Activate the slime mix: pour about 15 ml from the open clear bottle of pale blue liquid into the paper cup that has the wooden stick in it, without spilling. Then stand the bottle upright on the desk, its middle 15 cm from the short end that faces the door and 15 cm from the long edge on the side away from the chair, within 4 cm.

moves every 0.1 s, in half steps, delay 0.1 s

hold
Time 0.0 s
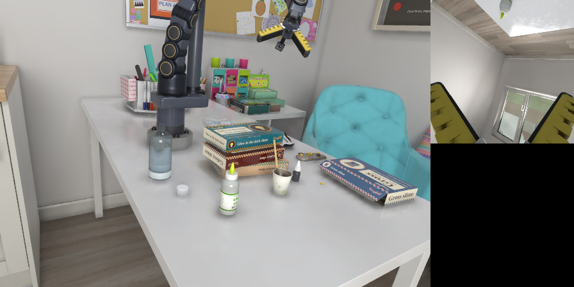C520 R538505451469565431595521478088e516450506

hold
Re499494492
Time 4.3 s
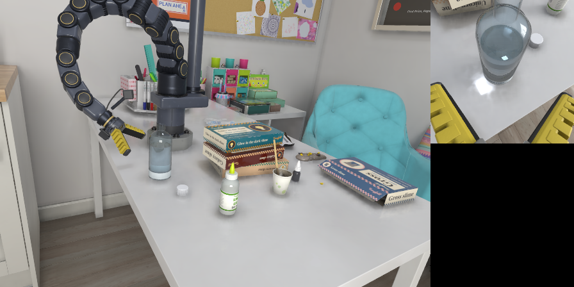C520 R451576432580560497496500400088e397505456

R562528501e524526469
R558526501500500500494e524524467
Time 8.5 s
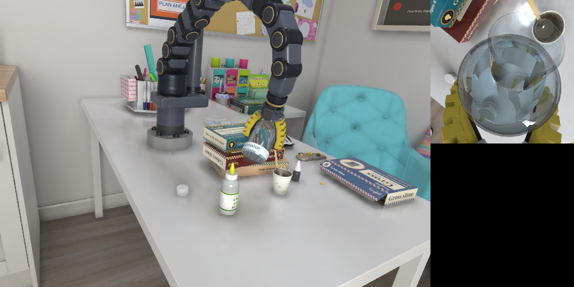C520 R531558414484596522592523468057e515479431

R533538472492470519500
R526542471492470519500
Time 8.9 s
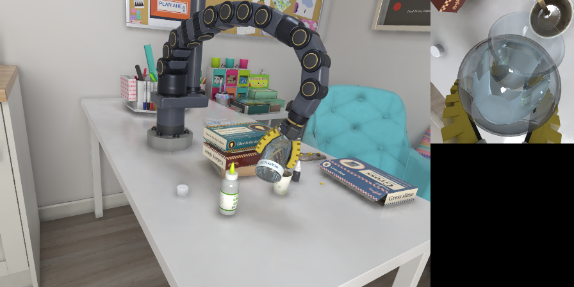C520 R538567408466593511593536488057e526495430

R509546477495480511500
R504542482497488508500
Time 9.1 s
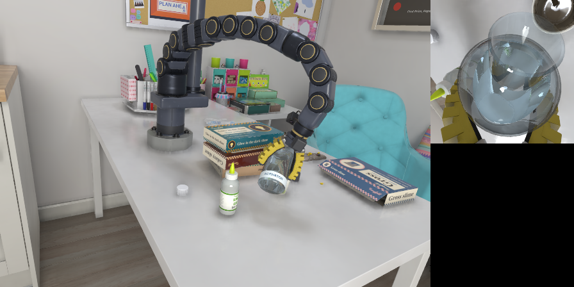C520 R539573405461592506592540495057e529502430

R502528486498494504500
R501516490
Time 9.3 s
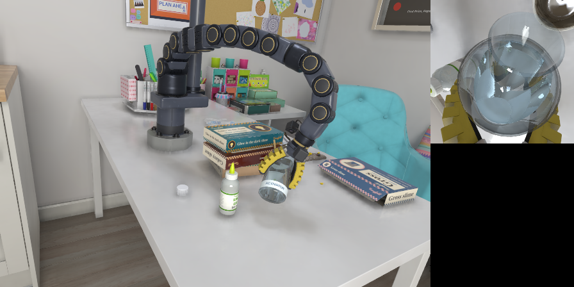C520 R539577404459591504591542497057e529506429

R500504496
hold
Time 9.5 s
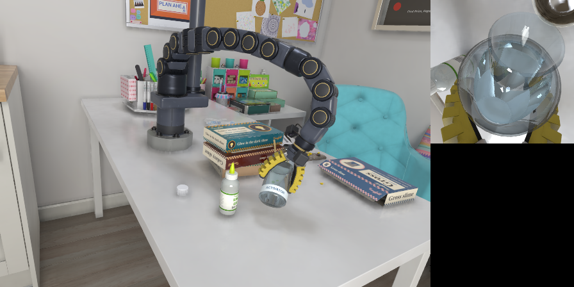C520 R539577403459591504591541497057e529507429

R500498500
hold
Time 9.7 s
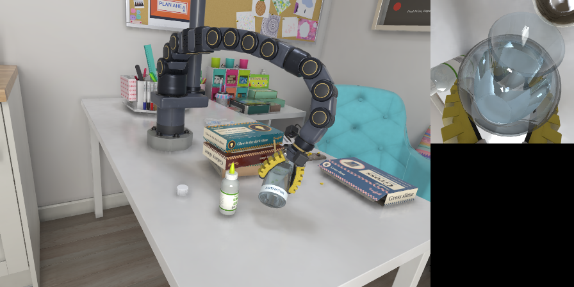C520 R539577403459591504591541497057e529507429

hold
hold
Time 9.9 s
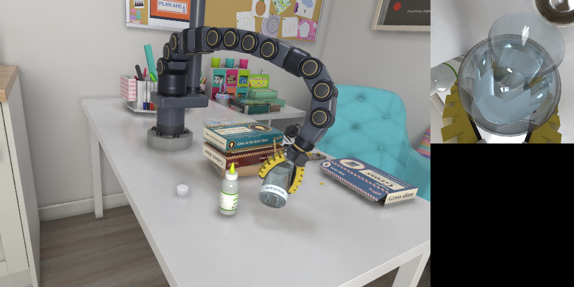C520 R539577403459591504591541497057e529507429

hold
hold
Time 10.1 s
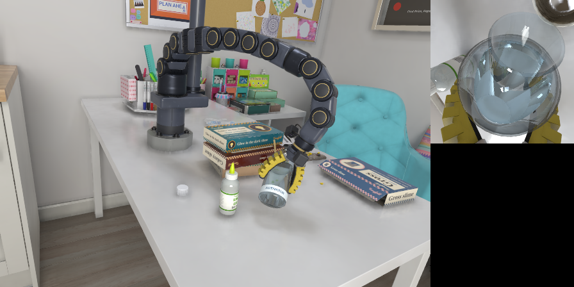C520 R539577403459591504591541497057e529507429

R500500502494500501500
R498500502487500505500
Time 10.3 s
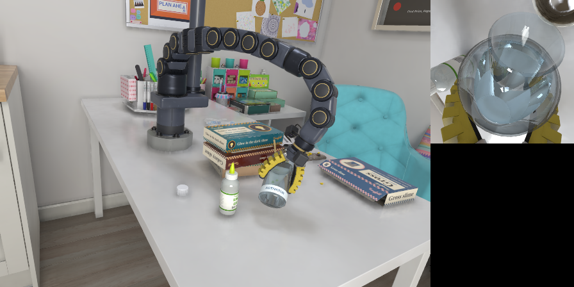C520 R539578403459591502591541496057e530507429

R498502502481500508500
R500506502475500509500
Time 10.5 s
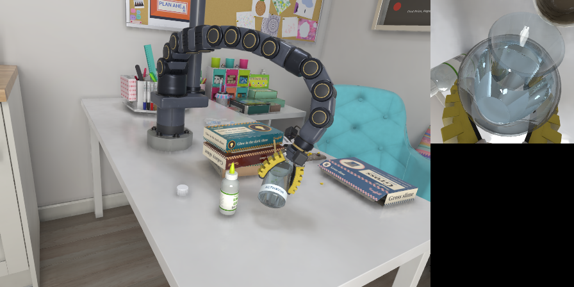C520 R538578403456590496590544492057e531506431

R500508500471498511500
R498508496471500511500
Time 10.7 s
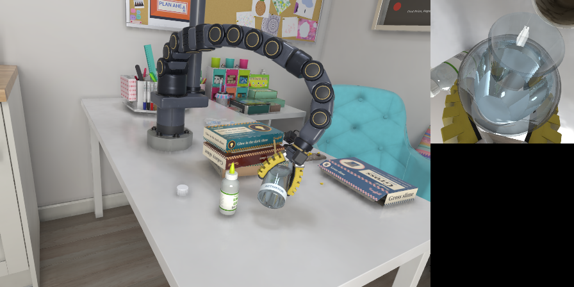C520 R538579403452587486588546488057e533507435

R500500498471500511500
R500490498471500511500
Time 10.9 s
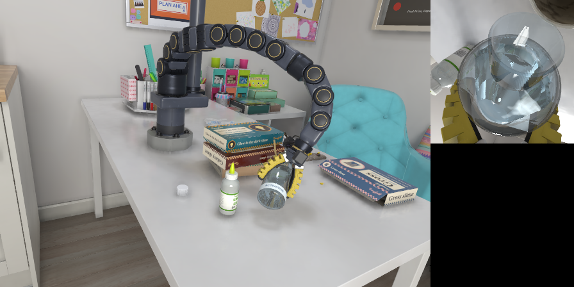C520 R538580403449582476586548482057e535508438

R500488498479500508500
R502492500487500505500
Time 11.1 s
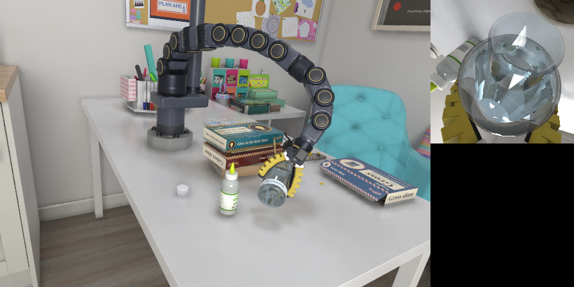C520 R538578403446578469584549478057e536508441

hold
hold
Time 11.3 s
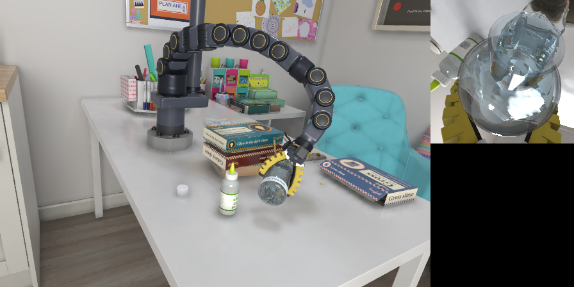C520 R538578403445577467584549476057e537508441

hold
hold
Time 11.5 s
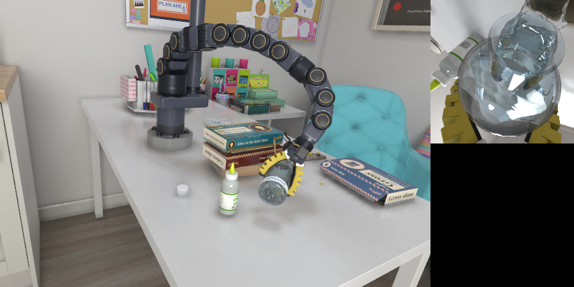C520 R538578403445577467584549476057e537508441

R500504500510500497500
R500508502521500492500
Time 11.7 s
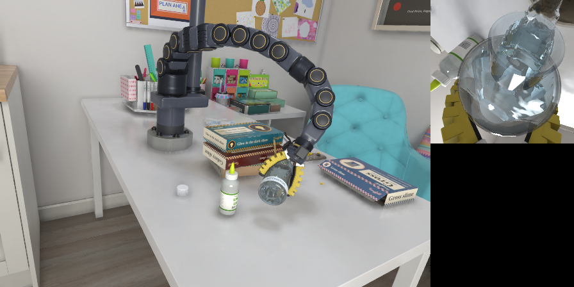C520 R538578403446578470584549478057e536508440

R500506502527500489500
R502500504529500489500
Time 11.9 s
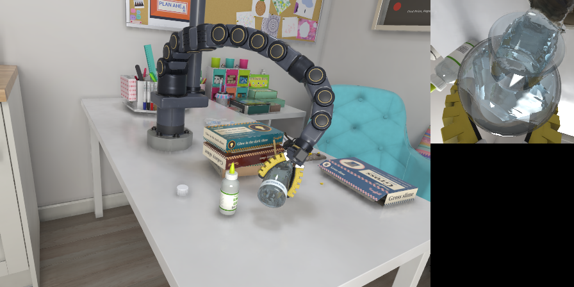C520 R538579403449583478586548483057e535507438

R501494506532500488500
R501490508532500488500
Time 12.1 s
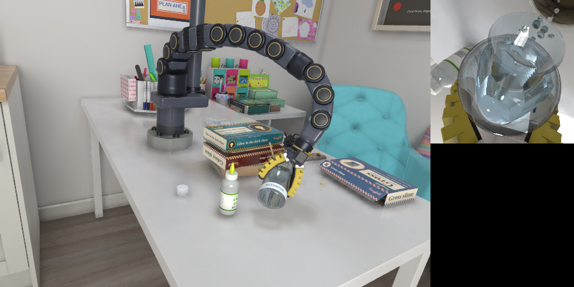C520 R539579404453588488588545489057e533506434

R501488506527500491500
R501492506521500494500
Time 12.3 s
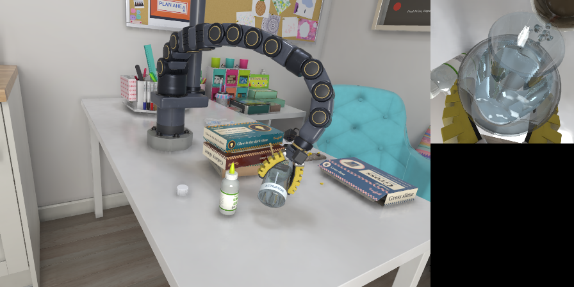C520 R539578404457590498590543494057e531505431

R502496504513500495500
R500496502506500497500
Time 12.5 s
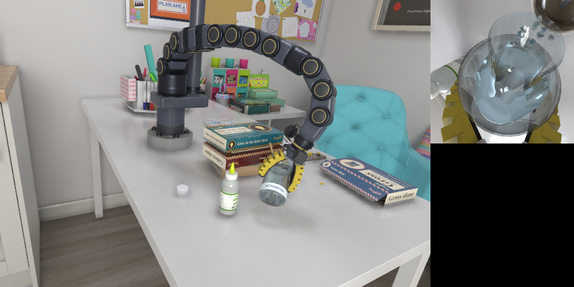C520 R539577405459591503591541496057e530505430

hold
hold
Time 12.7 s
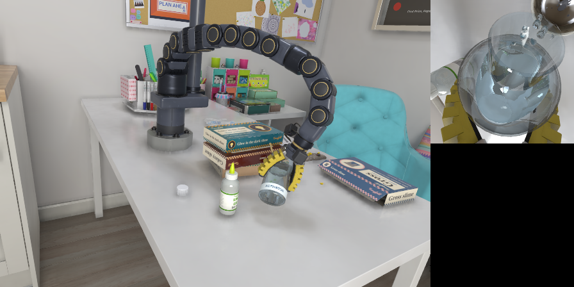C520 R539577405459591504591541497057e530505430

hold
hold
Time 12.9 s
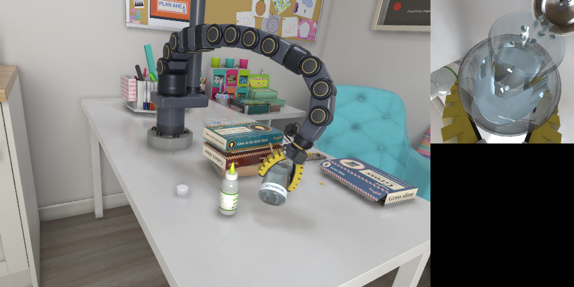C520 R539577405459591504591541497057e530505430

hold
hold
